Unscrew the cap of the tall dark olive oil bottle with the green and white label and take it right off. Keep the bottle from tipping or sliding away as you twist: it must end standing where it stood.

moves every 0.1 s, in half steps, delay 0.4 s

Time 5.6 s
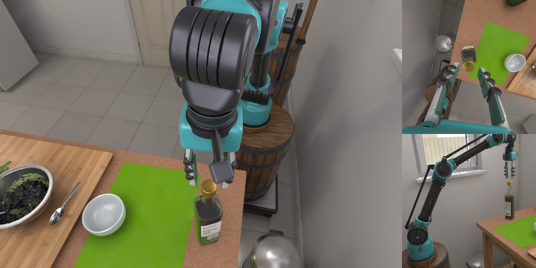C549 R503594304500600500400500509046

R501512501
hold
R503496503500500500460
R503496503500500500460
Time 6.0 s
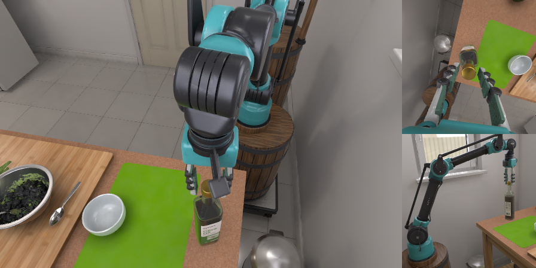C549 R503605304500600500400500509046

R501496501500500500460
hold
hold
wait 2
R501498501500500500463
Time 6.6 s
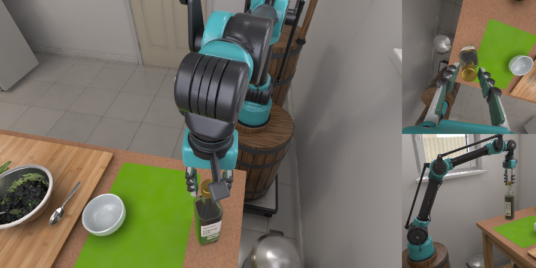C549 R503605305500600500400500509046

hold
hold
hold
R501502501
